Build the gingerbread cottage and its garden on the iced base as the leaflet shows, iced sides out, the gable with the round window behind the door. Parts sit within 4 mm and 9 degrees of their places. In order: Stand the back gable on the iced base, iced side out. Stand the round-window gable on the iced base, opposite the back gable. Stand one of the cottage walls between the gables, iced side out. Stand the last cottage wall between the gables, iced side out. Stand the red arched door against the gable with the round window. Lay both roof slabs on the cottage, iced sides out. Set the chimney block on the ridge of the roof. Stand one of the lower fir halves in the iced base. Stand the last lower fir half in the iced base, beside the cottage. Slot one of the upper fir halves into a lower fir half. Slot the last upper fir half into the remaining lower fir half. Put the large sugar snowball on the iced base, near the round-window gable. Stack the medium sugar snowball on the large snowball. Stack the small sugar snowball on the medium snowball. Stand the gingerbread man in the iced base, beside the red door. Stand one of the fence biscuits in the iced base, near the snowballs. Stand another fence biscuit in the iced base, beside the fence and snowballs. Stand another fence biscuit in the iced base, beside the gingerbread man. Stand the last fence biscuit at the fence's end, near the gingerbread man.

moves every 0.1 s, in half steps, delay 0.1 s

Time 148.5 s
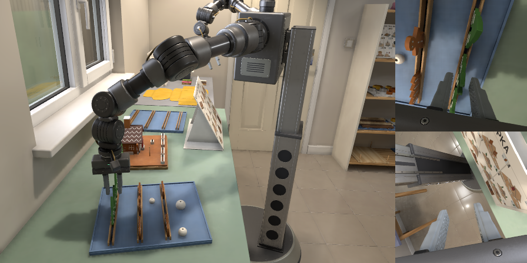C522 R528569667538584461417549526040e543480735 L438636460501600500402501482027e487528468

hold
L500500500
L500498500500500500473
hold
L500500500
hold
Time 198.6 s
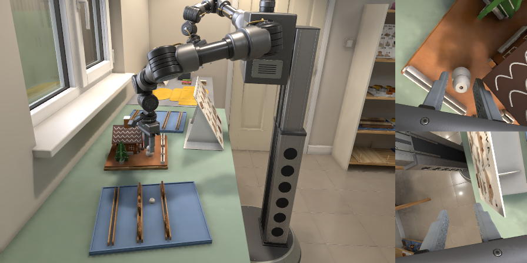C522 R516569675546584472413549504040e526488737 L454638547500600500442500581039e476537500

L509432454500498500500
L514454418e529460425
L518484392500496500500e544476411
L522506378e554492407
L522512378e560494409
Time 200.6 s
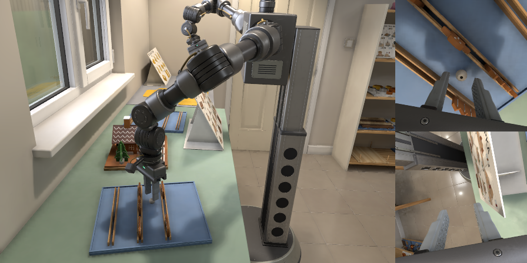C522 R516569675546584472413549504040e526488737 L468643467500600500436500577036e511532454

L500514500500498502500e494502506
L500528502
L500532502
L500526502
L500514500
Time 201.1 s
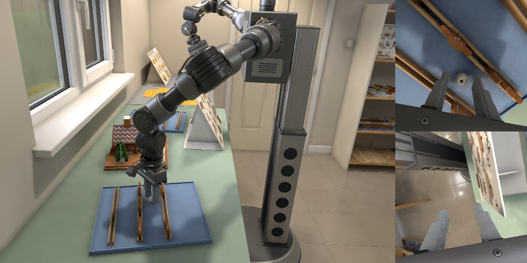C522 R516569675547584472413549504040e525487737 L468647467500600500435500576036e510533455

hold
hold
L500498500500500500464
hold
hold
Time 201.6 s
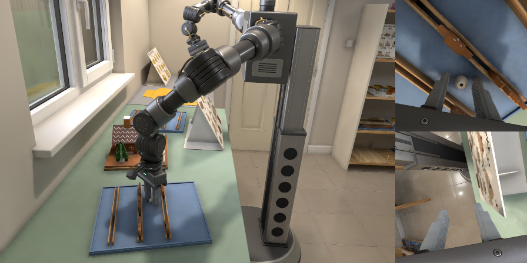C522 R516569675546584472413549504040e525487737 L468649467499600500435500576032e509534456

hold
hold
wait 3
L500476500
L500450504
L496430522500504500500
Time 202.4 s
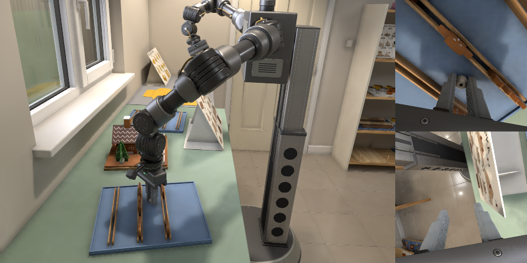C522 R516569675546584472413549504040e525487737 L468647467499600500435500576017e510534455

L493426546500510498500
L487438576500516498500
L482456598500522500500
L482470612500524500500
L480474616500524500500e439486547
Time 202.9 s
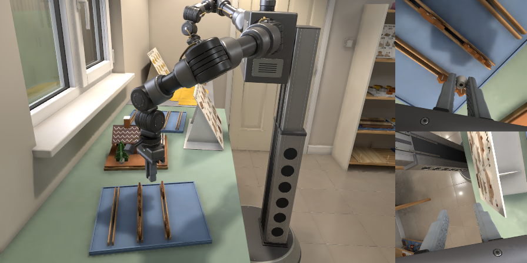C522 R516569675546584472413549504040e525487737 L465632480499600500443500582017e508526455

L480478616500524498500e435488555
L480480614500526498500
L482486616500526500500
L480490618500524500500
L480494618500524500500
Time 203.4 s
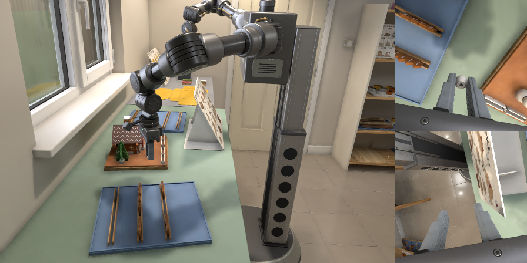C522 R516569675546584472413549504040e525487737 L460626509499600500462500593017e493525469

L480496616500526500500
L480500616500526500500e446502589
L482506612500524500500e450506595
L484514594502520500500e462512581
L489522570502514500500e475516562
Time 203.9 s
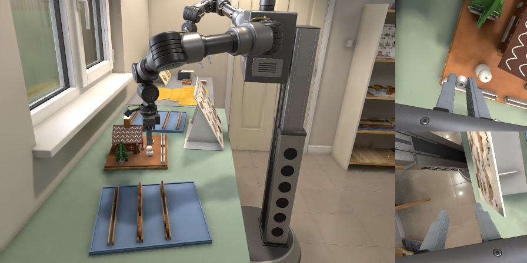C522 R516569675546584472413549504040e525487737 L455626538500600499483500599017e479526491

L493516536
L498506512500502502500
hold
hold
hold
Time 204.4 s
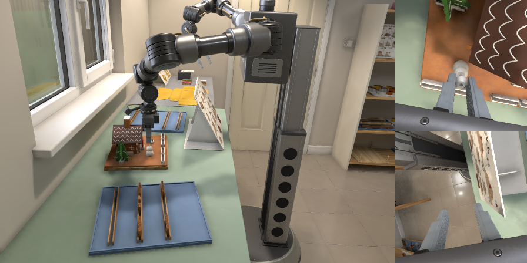C522 R516569675546584472413549504040e525487737 L454629547499600500489500599017e475528499

L502508500500502498500
L502518500
L502520500
L500512500
L500508500
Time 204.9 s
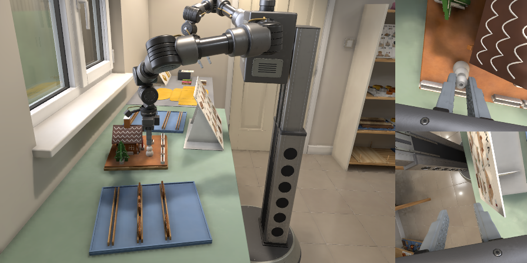C522 R516569675546584472413549504040e525487737 L454632547500600500490500600017e475530500

L502506500
hold
hold
hold
L500500498500500500516
hold
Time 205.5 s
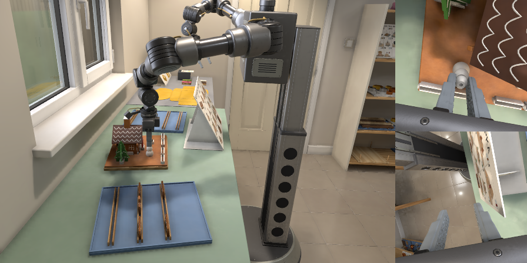C522 R516569675546584472413549504040e525487737 L454633547500600500490500600017e475531500

L500500500
hold
hold
L500500500
L500490500
L500470500
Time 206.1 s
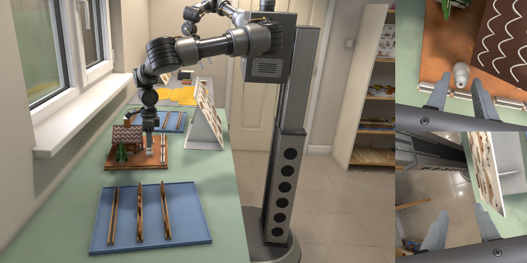C522 R516569675546584472413549504040e525487737 L454633547500600500490500600033e475531500

L500450486500494500500
L503440462500480500500
L505446430500464500500
L506464402500452500500
L508484386500444500497
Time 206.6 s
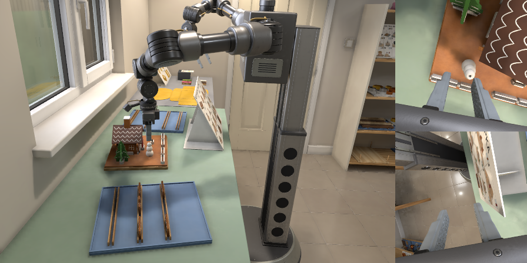C522 R516569675547584472413549504040e525487737 L454622540499600500478500598033e478524492

L508494380500440500500
L506498382500440500500e556494421
L506500382500440500500e555492427
L506504384500440500497
L508508382500440498500
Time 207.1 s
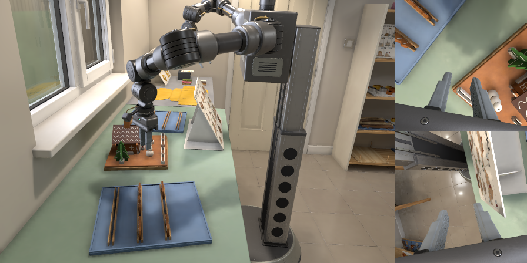C522 R516569675546584472413549504040e525487737 L456620512499600500434500575030e491522471

L506508384500440500500
L508514382500440500500
L508518384500442500500
L506518384500442500500e541504469
L508520386500442500500
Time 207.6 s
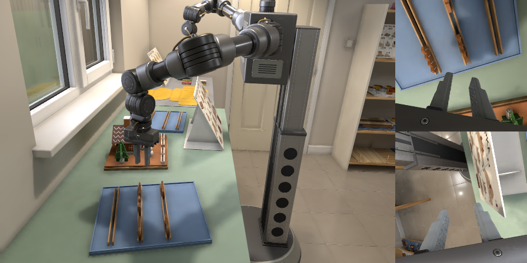C522 R516569675546584472413549504040e526487737 L458623482500600500405500532027e505524457

L506522386498442500500
L508530398498448500500
L503532422500462502500
L503528452500476502500
L502514478
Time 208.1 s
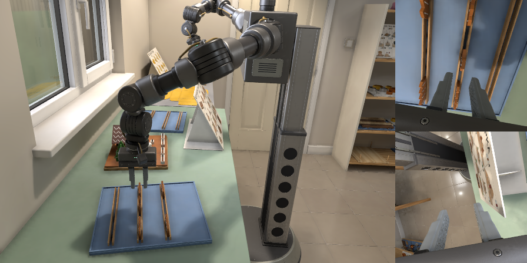C522 R516569675546584472413549504040e525487737 L459629457500600500401500487027e511527453

L500502496
L500498502498500500500
hold
L500500500
L500504498
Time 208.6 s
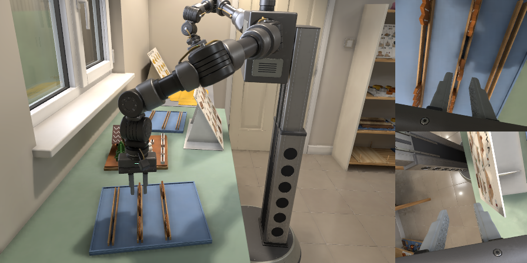C522 R516569675546584472413549504040e525487737 L460631454500600500402500482027e511529453

L500524500
L502546502500500498500
L500552502
L500542500
L500524500
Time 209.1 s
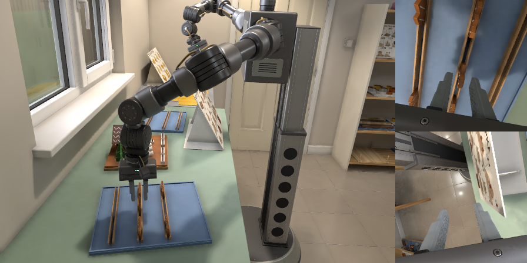C522 R516569675546584472413549504040e525487737 L460638454501600500402501482027e509533456

L502510500
hold
L500498500500500500473
hold
hold
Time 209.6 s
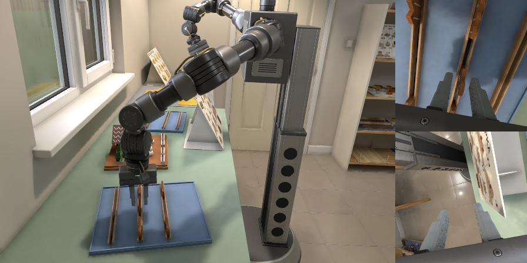C522 R516569675546584472413549504040e525487737 L460641454501600500402501482025e508535457

hold
hold
hold
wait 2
L500474500
L500448506
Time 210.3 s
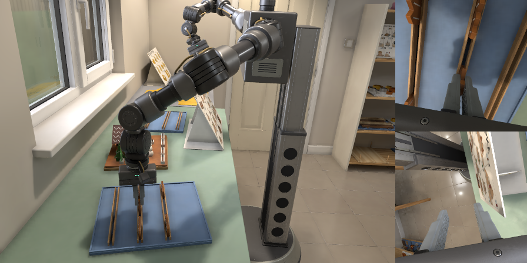C522 R516569675546584472413549504040e525487737 L460641454501600500402501482005e508535457

L497426532
L497422564500502500500e510456488
L494432594e494464500
L496450608e484478510
L492468618500502500500e470486521
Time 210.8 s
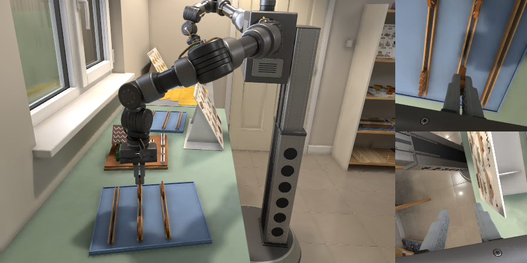C522 R516569675546584472413549504040e525487737 L459626465500600500401500483005e510526454

L492482618
L492486622502502500500
L494486622502502498500
L494484622
L494484622500502500500
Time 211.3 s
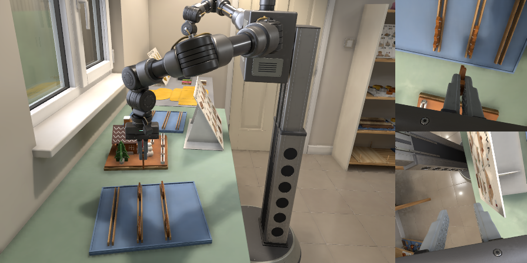C522 R516569675546584472413549504040e525487737 L457620494500600500401500484005e501525461

L494486620500504500500e441496563
L492486620e435486577
L492486620e436482583
L492484622500502500500e438484591
L494488622e446484591
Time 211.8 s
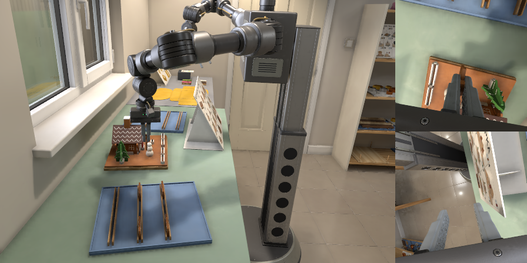C522 R516569675546584472413549504040e525487737 L455616524500600500401500486005e486523478

L492486622502502500500e446478601
L494490620e452484603
L494494620500502500500
L496508618500502500500
L492518616
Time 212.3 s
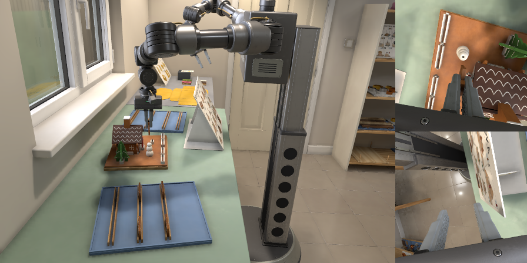C522 R516569675547584472413549504040e525487737 L453614554500600500401500488005e473520503

L492548602500502500500
L494572584500502502500
L497576560
L497564542502502502500
L498538520
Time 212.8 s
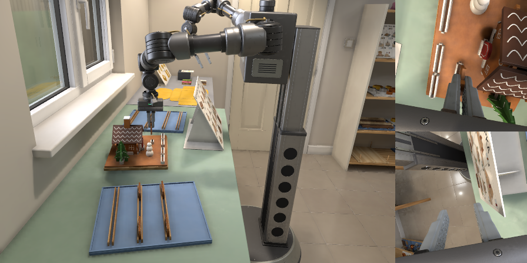C522 R516569675546584472413549504040e525487737 L452626578500600499401500489005e470530527

hold
hold
hold
hold
L502508498
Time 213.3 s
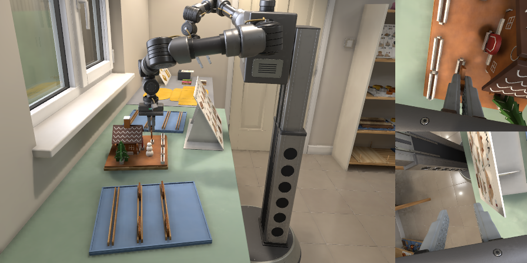C522 R516569675546584472413549504040e525487737 L452631581500600500401500490005e470534530

L504518498
L504520498
L502516500
L500514500e500500510
L500516500e500504512
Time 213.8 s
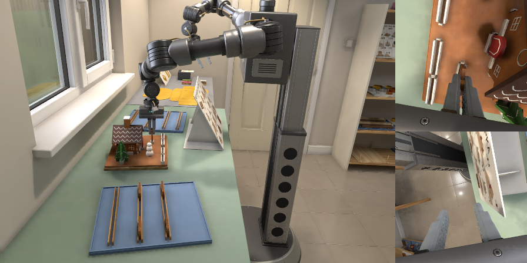C522 R516569675546584472413549504040e525487737 L452634581500600500401500490005e470536530

L500516500
L502518500500500500500
hold
L500504500
hold
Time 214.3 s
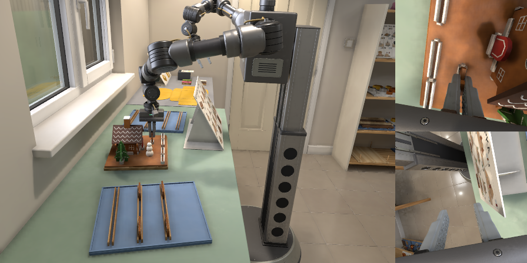C522 R516569675546584472413549504040e525487737 L452638581500600500401500490005e471537532

hold
L500502500500500500519
hold
hold
hold
L500488500
